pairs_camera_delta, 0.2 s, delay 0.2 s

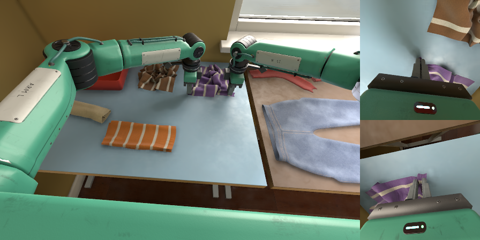R 224 -129 782, 0 58 82, -8 81 -58, 12. L 41 -132 772, -1 59 81, 7 -81 58, 2. Base. Head 4 54. Camera 572, 0 -58 -81

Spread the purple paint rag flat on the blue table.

R: position x=+0 y=+7 z=+0 rotation rx=-0.2 ry=+0.0 rz=+0.0 grip=-5 | L: position x=+0 y=+0 z=+0 grip=+1
